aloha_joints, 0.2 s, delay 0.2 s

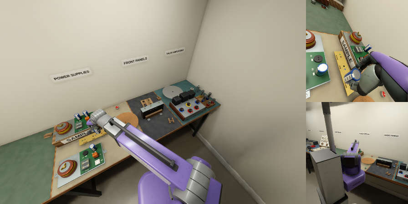R joints -47 91 70 7 -55 -12, 478 501 164, 1 -1 -100, 55 84 0, 28, tips 15 25 122, 24 69 123, 6 68 123, -8 28 65, -17 31 57. Torso joints 674. Base. Camera 35 159 836, 69 -12 -72, -17 -99 0
[-0.813, 1.592, 0.070, 0.120, -0.956, -0.217, 0.30, 0.015, 0.025, 0.122, 0.024, 0.069, 0.123, 0.006, 0.068, 0.123, -0.008, 0.028, 0.065, -0.017, 0.031, 0.057, 0.674, 0.000, 0.000, 0.000]

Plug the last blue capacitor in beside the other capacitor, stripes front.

[-1.007, 1.561, 0.093, 0.037, -0.911, -0.064, 0.14, 0.017, 0.041, 0.117, 0.023, 0.060, 0.121, 0.006, 0.061, 0.120, -0.008, 0.028, 0.064, -0.016, 0.031, 0.057, 0.674, 0.000, 0.000, 0.000]
